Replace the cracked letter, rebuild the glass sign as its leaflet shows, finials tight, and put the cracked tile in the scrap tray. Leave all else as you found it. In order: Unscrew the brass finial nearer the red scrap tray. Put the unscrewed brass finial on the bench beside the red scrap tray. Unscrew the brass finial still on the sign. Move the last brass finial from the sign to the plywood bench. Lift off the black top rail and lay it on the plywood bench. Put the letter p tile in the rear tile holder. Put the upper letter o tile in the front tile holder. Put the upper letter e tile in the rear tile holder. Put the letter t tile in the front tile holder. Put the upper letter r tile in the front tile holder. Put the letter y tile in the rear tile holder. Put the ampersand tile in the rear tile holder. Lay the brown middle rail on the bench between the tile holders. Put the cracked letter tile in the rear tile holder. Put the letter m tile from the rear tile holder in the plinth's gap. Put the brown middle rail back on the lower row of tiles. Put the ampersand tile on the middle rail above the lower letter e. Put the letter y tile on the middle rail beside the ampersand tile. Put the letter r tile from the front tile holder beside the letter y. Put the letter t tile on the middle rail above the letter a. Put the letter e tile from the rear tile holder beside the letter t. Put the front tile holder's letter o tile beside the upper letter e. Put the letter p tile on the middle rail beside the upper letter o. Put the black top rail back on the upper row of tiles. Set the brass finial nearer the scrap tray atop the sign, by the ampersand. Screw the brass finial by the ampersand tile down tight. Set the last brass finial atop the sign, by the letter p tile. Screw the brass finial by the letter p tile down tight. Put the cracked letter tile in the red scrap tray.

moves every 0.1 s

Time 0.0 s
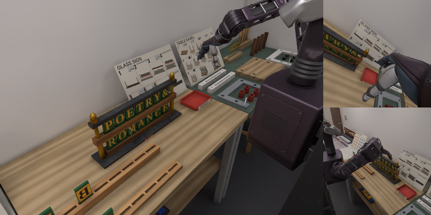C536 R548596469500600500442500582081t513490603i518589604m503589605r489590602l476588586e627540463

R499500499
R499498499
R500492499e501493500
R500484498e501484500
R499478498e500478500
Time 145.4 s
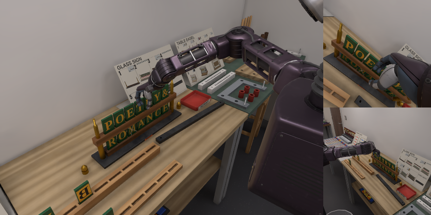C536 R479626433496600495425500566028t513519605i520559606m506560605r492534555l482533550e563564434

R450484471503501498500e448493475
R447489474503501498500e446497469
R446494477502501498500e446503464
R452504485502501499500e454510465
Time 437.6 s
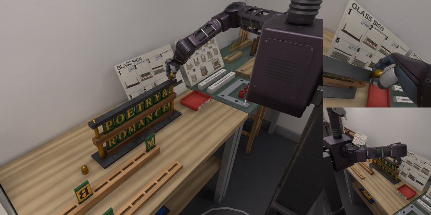C536 R511628494499600500460500592017t513524604i521552605m505555606r491536547l482535543e579558500

R502499498500524499500
R503499498500524499500
R503499498500523499500e473475486
R503499498500515499500i496483493
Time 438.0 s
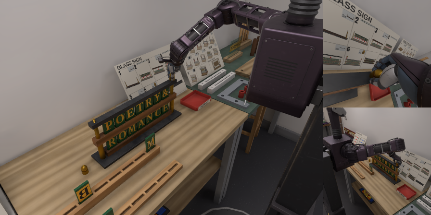C536 R511628494499600500490500599017t512524604i521552605m505555606r491536547l482535543e570552496

R503498498500507499500
hold
hold
R503499497500510499500e489493493
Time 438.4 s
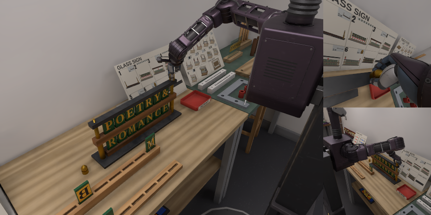C536 R511628494499600500494500600017t512524604i520552605m505555606r491536547l482535543e568551495

R503499497500519499500e481487487
R503499497499523499500e478486484
R503499497499523499500e479490484
R504499497499524498500e480493484
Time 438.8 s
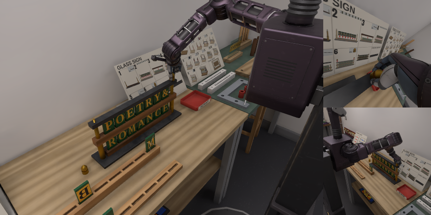C536 R511628495499600500524501597017t510524604i520551605m505555606r491536547l482535543e561546489

R504499497500523498500t507530487i497484493e483494485
R504499496500515499500e489496490
R504498496500507499500
hold
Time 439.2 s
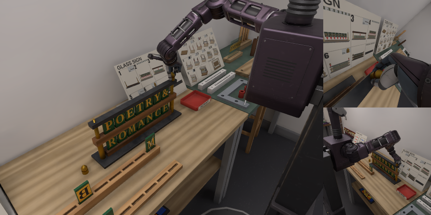C536 R511628495499600500540500592017t509524604i519551605m505555606r491536547l482535543e556544485

Rt510530487i499486494m499480491
R505499495
Rt505516495i499493497m499490496
Rt499500500i498500500m499500500
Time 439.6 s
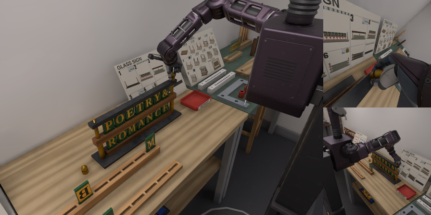C536 R511628495499600500540500592017t510523604i520551605m506555606r491536547l482535543e556544485

Rt498498500i498502500m499502500
R503499496t499496500i499503500m499504500
Rt500491499i499509499m499509499r500500501l500500501
Rt502491499i499510499m500508499r500499504l501498503
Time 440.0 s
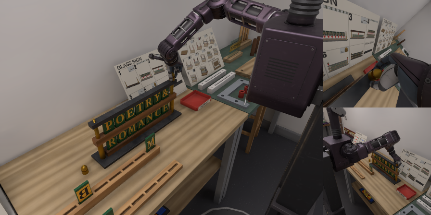C536 R512627494499600500541500591031t509517604i519559605m505562606r491535548l481535543e556544485

Rt503495500i500510500m500505499r500499503l500499503
Ri501504501r500499505l501498505
R500500498500490500500t502501501i501500501e502493500
R501499498500471500500m500499500r500499504l501499503
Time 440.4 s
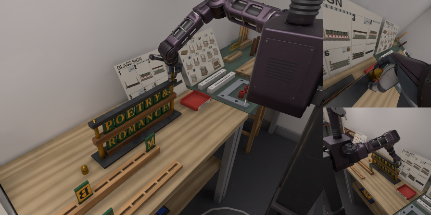C536 R512628494500600500531500595039t512513604i520565606m505565605r491534553l482533548e556544485

R501498498500457500500r500500502e518483510
R501499498499451500500t500501500l500500501e528493519
R501500498499451500500r500500501e540508528
R500500499500450500500e550520533
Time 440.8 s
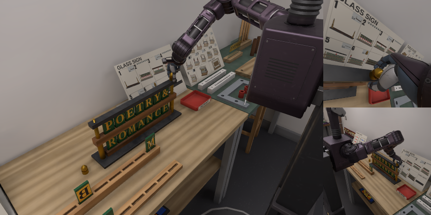C536 R512628494501600499465501594037t513514604i520564606m505564605r491534555l482532550e567541492

R500500499500450501500e554525530
R500499499500451501500e553525524
R501498499500462501500e539522515
R500498500500480501500
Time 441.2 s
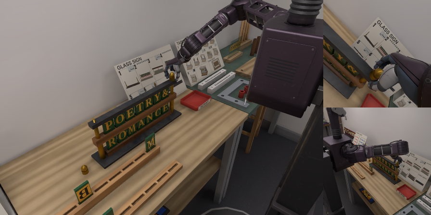C536 R512627494501600500418501557037t512514604i520564606m505564605r491534555l482533550e585550502

R499499500500494501500
hold
hold
R501500499t500505500i500494500m500495500
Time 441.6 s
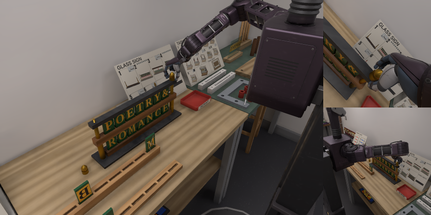C536 R512627494500600500417500556037t512514604i520564606m505564605r491534555l482533550e587551502

hold
Rt500505500i500494500m500495500
Rt500504500i500493500m500495500
Rt500504500i500493500m500495500
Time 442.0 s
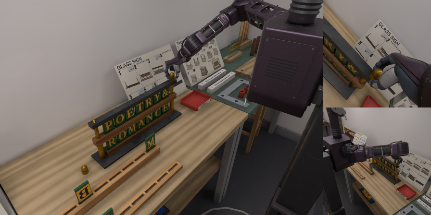C536 R512627494500600500417500556024t513520605i520557606m505558605r491534555l482533550e587551502

Rt500504500i500498499m500495500
Rt500504500m500501500
Rt500505499i499493499m500497499
Rt501516495i499487497m500491496r500500498l500501499
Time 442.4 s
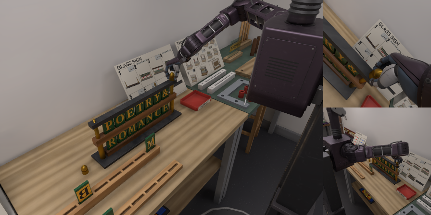C536 R512627494500600500417500556021t513523605i520556606m505557606r491534555l482533550e587551502

Rt502522492i498483495m500487495l501500498
Rt503524491i498483494m500487495r500500497
Rt503527489i497482493m499486494l501500498
Rt504529487i496481493m499485493r500500498l501500498
Rr500500498
Rr500500498l500500498
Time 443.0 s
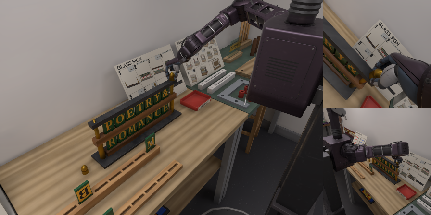C536 R512628494500600500417500556018t512524604i520555606m505555605r491534551l483533546e587551502

Rr500500498l500500498
R501499498500504500500
R501499498500512500500i498480492r500501498l500501498
R500499498500517500500
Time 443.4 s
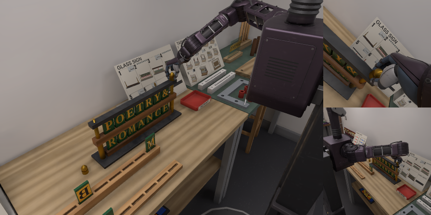C536 R512628494500600500423500564018t511525604i521555606m505555605r492534549l482533544e587552502

R500499498500520499500
R501499498500516499500
Rt508528487r500501499l500501499
hold
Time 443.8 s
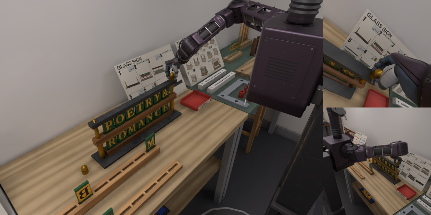C536 R512628494501600500435501576017t508525604i522553605m505555605r492535548l482534543e583553501

Rt511528487i496482493r500501499
hold
Rt509522492i496486495m499488495
Rt502508498i498495499m500496499
R500499498500501500500t499499500i499501500m500501500
Rt499497500i500503500m501503500
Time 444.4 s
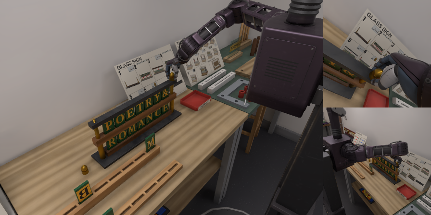C536 R512628494501600500436501576019t508524604i522555606m505556605r492535547l482535543e583553501

Rt500495500i500505500m500505500
Rt503484500i499516499m500516500r500499504l501498502
Rt504486500m500514499r500499503l500499504
Rt503491500i498509499m500508499r500499506l500499503
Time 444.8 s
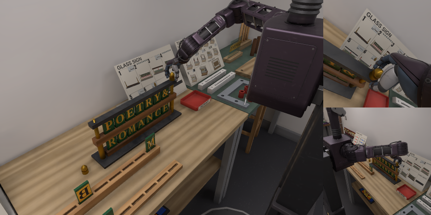C536 R512627494501600499436501577044t510512604i521568605m505569605r492535550l482533544e583553501

Rt502497501i499502500l500500505
Rm500498500r500499504
Rr500500502
Rm500499501
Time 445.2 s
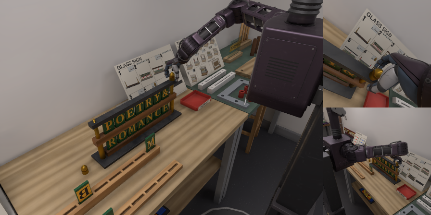C536 R512628494501600499436501577049t512508605i520570605m505570605r492534555l482533549e583553501

Rr500500501l500500501
hold
R501497499
R501486499
R500476498e504485500
R500474498e505483500
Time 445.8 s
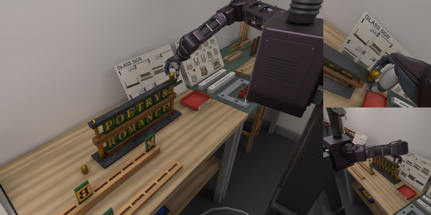C536 R512623494500600499436501577049t512509605i520570605m505570606r492534556l482533550e584550501

R500480498e505486500
R500488499
hold
hold
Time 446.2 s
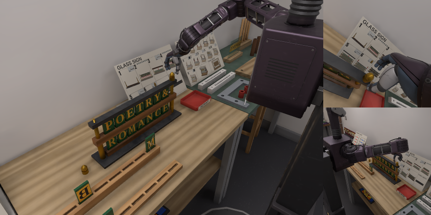C536 R512617494500600499436501577049t512509605i520570605m505570606r492534556l482533550e585547501

hold
B501501503
B504506513
B507512527
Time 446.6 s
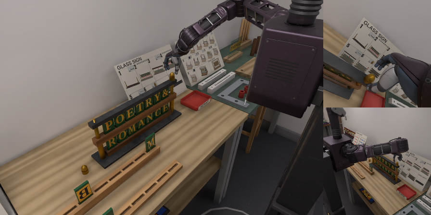C536 R510617493500600499435501576049t512509605i520570605m505570606r492534556l482533550e582547500

B511518540
B514523552
B517527561
B518530567
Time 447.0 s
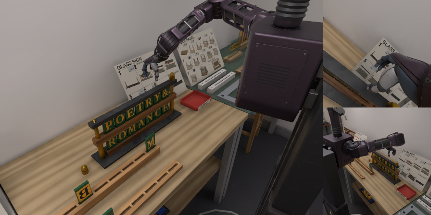C536 R483617474501600499424501565049t512509605i520570605m505570606r492534556l482533550e553547493

B519532571
R501499498 B519532572
B518531570
B517530566
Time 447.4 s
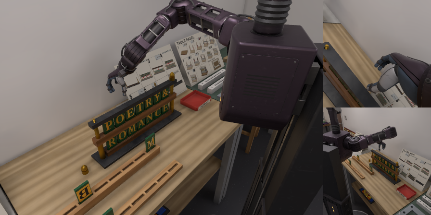C536 R451618441501600500412501547049t512509605i520570605m505570606r492534556l482533550e516547475

B515526557
B513521547
B510515535
B506509522
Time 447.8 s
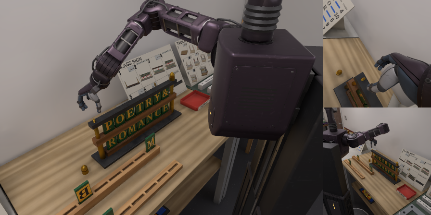C536 R434617414501600500406501533049t512509605i520570605m505570606r492534556l482533550e493546458

hold
hold
hold
hold
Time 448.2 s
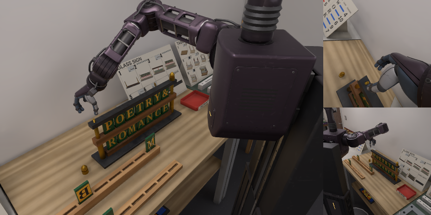C536 R433617412501600500405501532049t512509605i520570605m505570606r492534556l482533550e491547456

hold
hold
hold
hold
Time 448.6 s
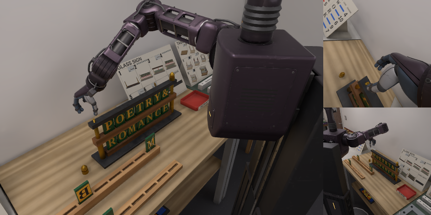C536 R433617412501600500405501532049t512509605i520570605m505570606r492534556l482533550e491547456

R501500497t501498500i500502500m500503500
R500504488t501496500i500504500m500504500
R500511477500501500500
R499521467
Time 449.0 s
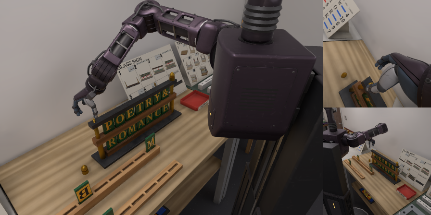C536 R433619408501600500405501532055t513506605i520573605m505573606r492534556l482533550e488548453

R498530462500502500500
R496539465
R494544471500502501500e482530470
R492548479e486532472
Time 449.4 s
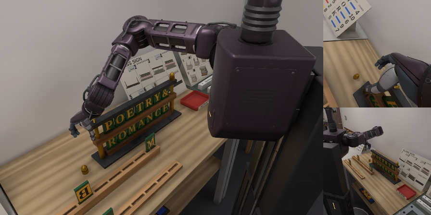C536 R431635394501600500406501535056t513505605i520574605m505573606r492534556l482533550e480559441

R489550487500501501500e491535476
R486550495500501501500e495535479
R486550501
R487541505500501501500
